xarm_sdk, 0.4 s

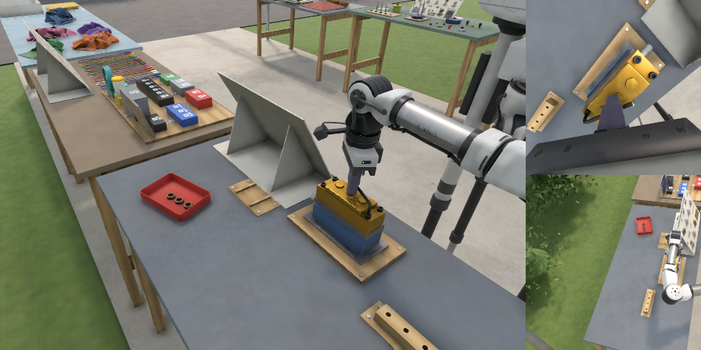R 583 -173 157, 0 0 -100, -58 -81 0, 0. Base. Camera 1115 219 639, -48 -66 -58, -81 58 0
arm.set_servo_cartesian([583.4, -173.4, 156.6, -179.7, -0.1, -35.5])
arm.set_gripper_position(0)
base.move(0.0, 0.0, 0.0)

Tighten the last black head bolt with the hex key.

arm.set_servo_cartesian([527.7, -126.8, 156.5, -180.0, 0.0, -35.5])
arm.set_gripper_position(2)
